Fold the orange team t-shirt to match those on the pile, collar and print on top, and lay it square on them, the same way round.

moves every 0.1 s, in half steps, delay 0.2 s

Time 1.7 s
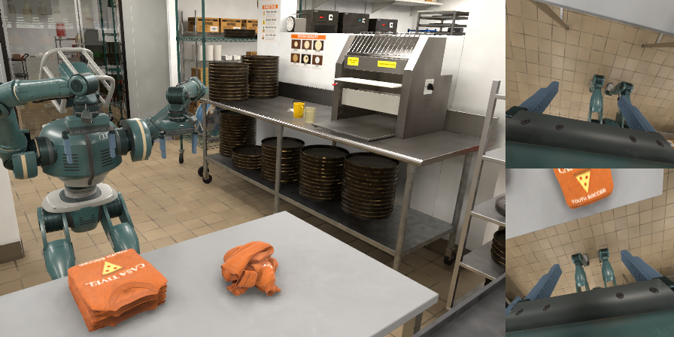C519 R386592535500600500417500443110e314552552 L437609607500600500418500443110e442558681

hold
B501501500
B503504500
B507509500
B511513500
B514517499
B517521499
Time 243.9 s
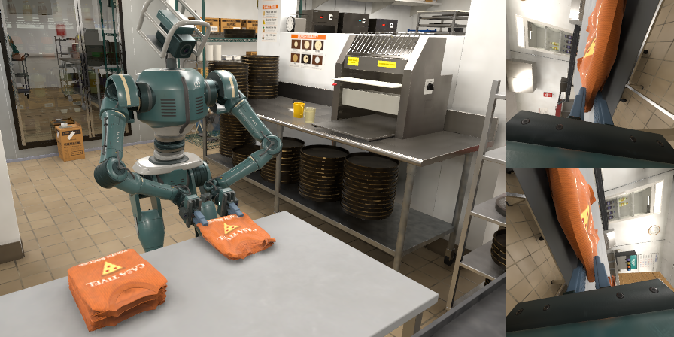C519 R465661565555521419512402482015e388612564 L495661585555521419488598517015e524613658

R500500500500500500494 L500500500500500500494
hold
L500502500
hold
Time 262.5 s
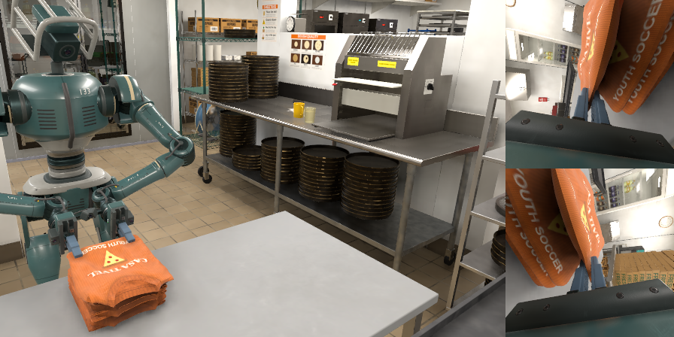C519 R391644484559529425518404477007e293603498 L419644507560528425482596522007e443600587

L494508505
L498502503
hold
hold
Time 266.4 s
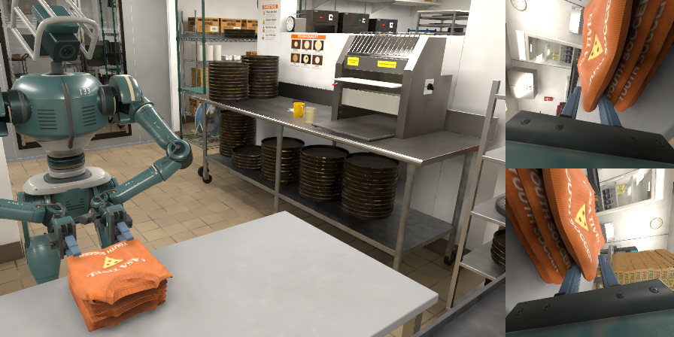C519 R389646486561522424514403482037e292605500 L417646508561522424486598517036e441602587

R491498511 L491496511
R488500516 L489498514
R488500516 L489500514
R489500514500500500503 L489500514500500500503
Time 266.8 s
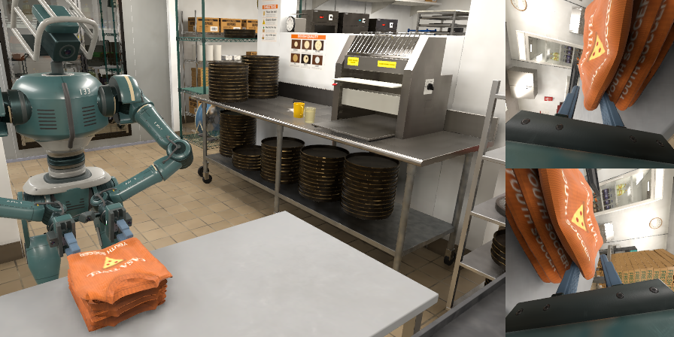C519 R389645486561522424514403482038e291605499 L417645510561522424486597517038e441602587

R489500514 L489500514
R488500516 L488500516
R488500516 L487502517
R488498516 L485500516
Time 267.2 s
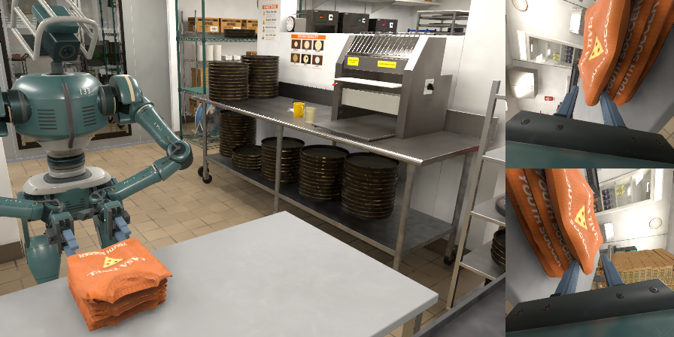C519 R386645490561522424514403482041e290606500 L414645512561522424486598517041e441603588

R488498516 L485500516
R487500517e497498500 L487498517e497500498
R488498516 L488498516
R493498510 L493498510
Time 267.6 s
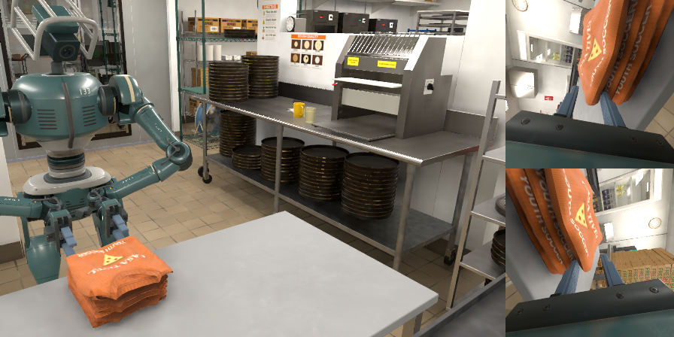C519 R383645493561522424514403482041e288607501 L411645516561522424486597517041e440605589

hold
hold
hold
hold
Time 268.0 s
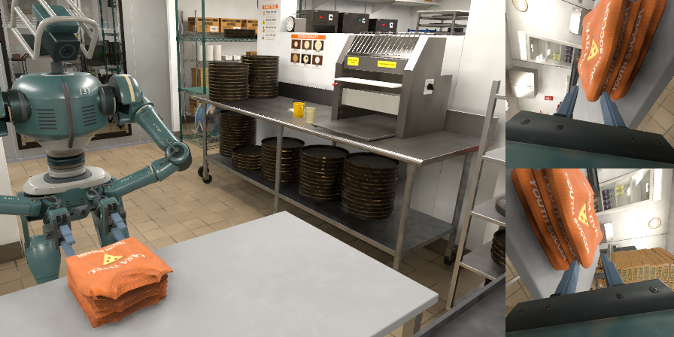C519 R382645495561522424514403482041e288607501 L410645518561522424486597517041e440605588

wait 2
R494482501508500506500 L499482504508500506500
R489462504517500513500 L499462512517500513500
R486452505519500517500 L499452514521500516500
R488454503519500517500 L500454513521500516500
R492456494522502517500 L508456503522500517500
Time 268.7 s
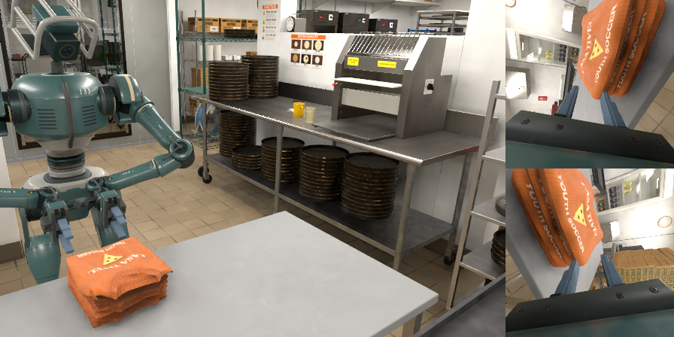C519 R380640496559532426520405475041e286604499 L409640520559532426480595525041e442602589

R499458484525502520500 L515458497525498520500
R503460480527500521500 L519458492525498520500e528456504
R503458480525500520500 L519458492524500521500
R501458478525500520500e510446477 L520456493524500521500
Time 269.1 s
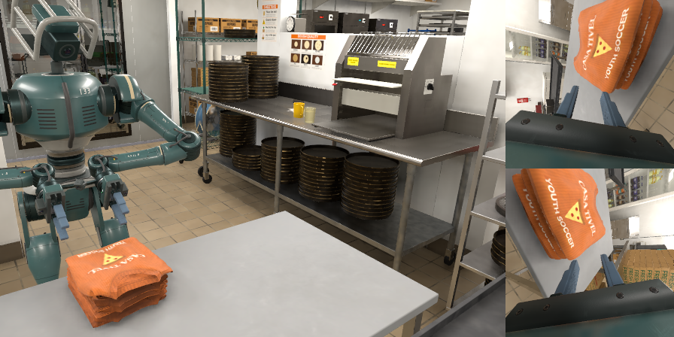C519 R379630494553552433532415459041e285596495 L411630521553552434467585541041e448596591

R503460480526500522500 L520460493525500520500
R507466475524500521500 L523466487525500520500
R512476471524500518500 L526474480525500520500
R514480468524500518500 L528478476523500520500
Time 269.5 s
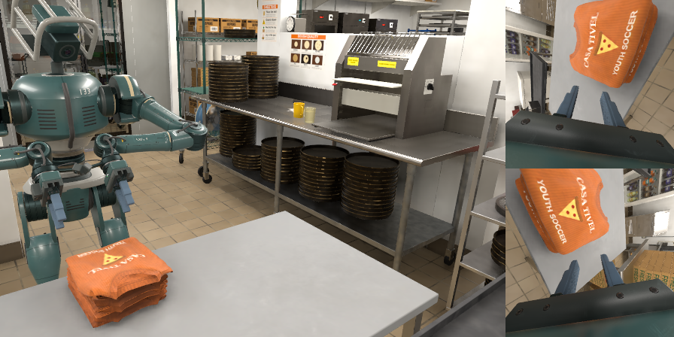C519 R380621490544571444544429445041e286585490 L415621519544571445456571555041e453587592

R517478468524500518500 L528478476521500519500
R516478469524500518500 L528478476522500517500
R514478468524500518500 L527478478524500518500
R516476467524502518500 L527476478524500518500
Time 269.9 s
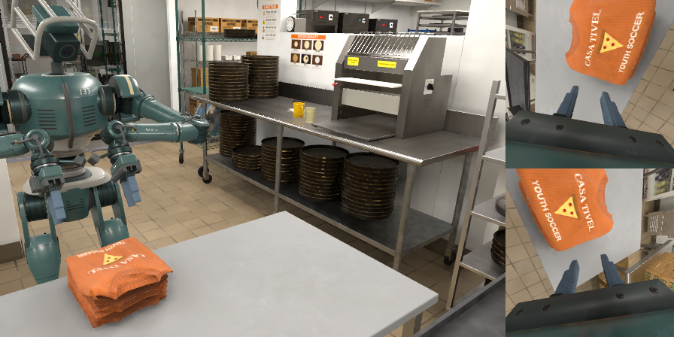C519 R383616483533584458553446434041e291578488 L421616514533584458447554566041e454581592

R515478471522500517500 L526478480521500516500
R509486485513500510500 L515486487511500511500
R502494494
R500500500500500500500
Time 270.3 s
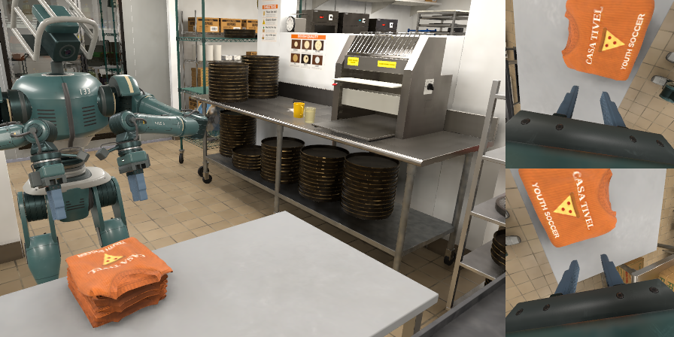C519 R386611477522594473559465427041e299573487 L427612510522594472442535573041e453577588

hold
R496500502500500500509 L500500503500500500509
R479500511498502499500 L497500520498500499500
R459500524497504498514 L491500541497502498515
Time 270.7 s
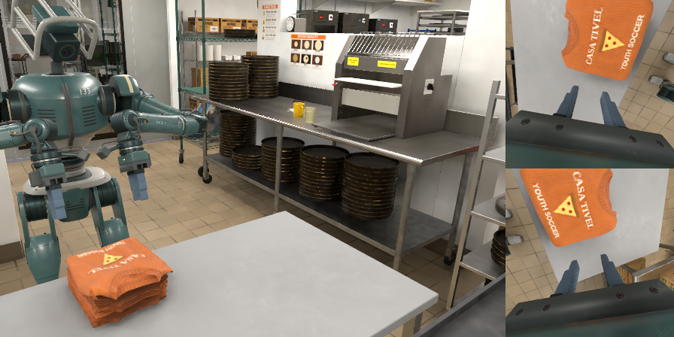C519 R386611477521594473559466427042e300573487 L427611510521594473442534573041e453576588

R450500529495502496500 L487500550495504496500e519498535
R450500529495502496511 L488498549495502496511
R451500528495504496500 L489500547497502498500
R450500529497504498511 L489502550497502498512
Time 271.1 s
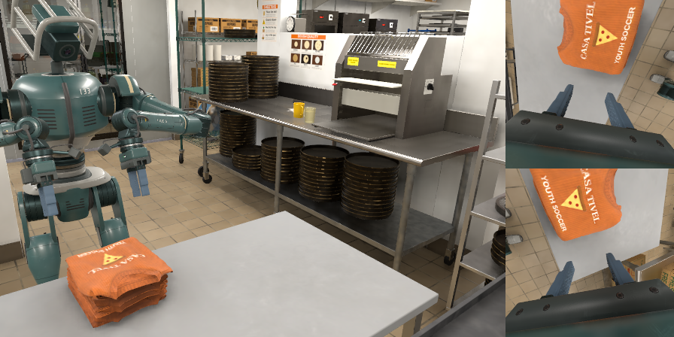C519 R378611481523593470557463427064e293573487 L425611518522593470443538573064e456576593

R448500531497502498500 L488500551497504498500
R450500529497502498512 L488498549497504498511
R450500529497502498500 L488500549498502496500
R450502529496504499512 L488500549495502496511
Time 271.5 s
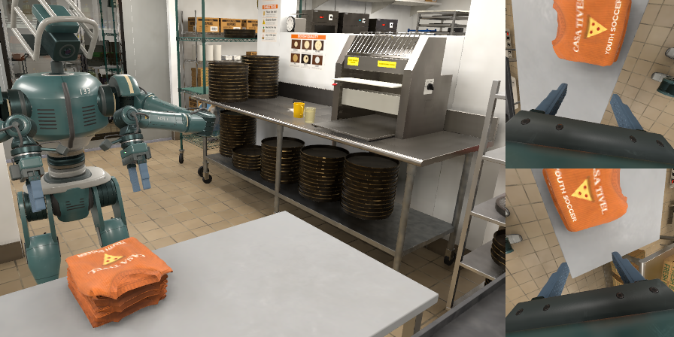C519 R367611488525591467554459427084e283574488 L423611529524591467446541573084e459577600

R450502529496504499500e455490509 L488500549495502496500
R450500529495502496511e455488513 L489500550497502498512
R449498527495502496500 L488500549497502498500
R454500527497502498500 L489500544497504498500
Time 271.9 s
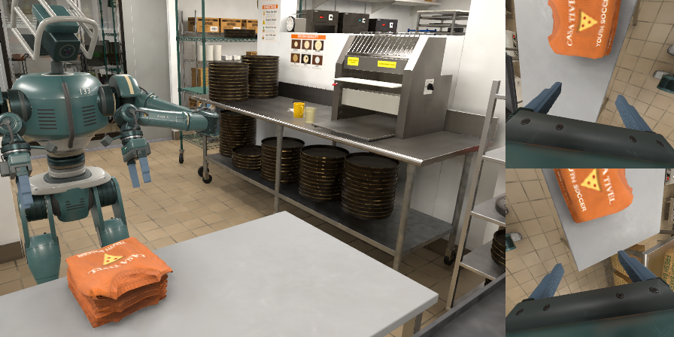C519 R356611494525590463552455427105e273573490 L420611539526589463448545573104e461578607

R471500518 L494500528
L499500512
hold
hold
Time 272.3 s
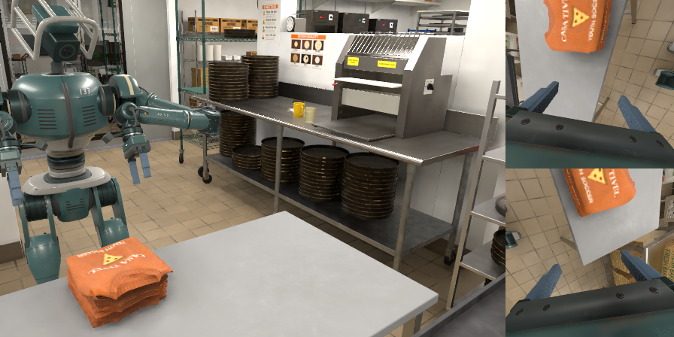C519 R348611499527588461550453427110e264572493 L418611547526588461450547573110e463578613

hold
R500500500
hold
hold
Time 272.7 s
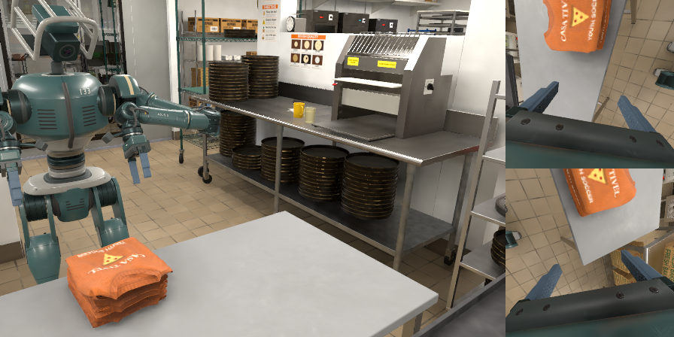C519 R348611498526588461550453427110e264572493 L418611547526588461450547573110e463578613

hold
hold
hold
hold
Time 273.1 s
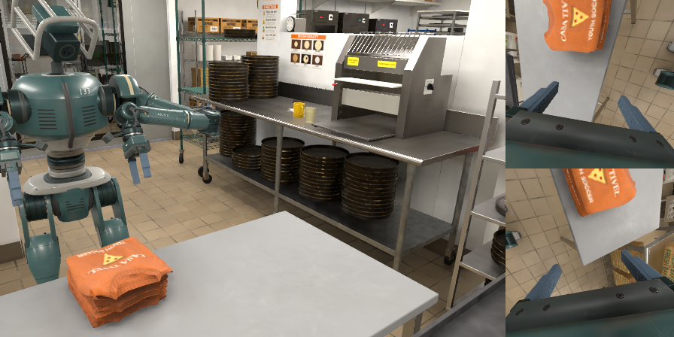C519 R348611498526588461550453427110e264572493 L418611547526588461450547573110e463578613

done
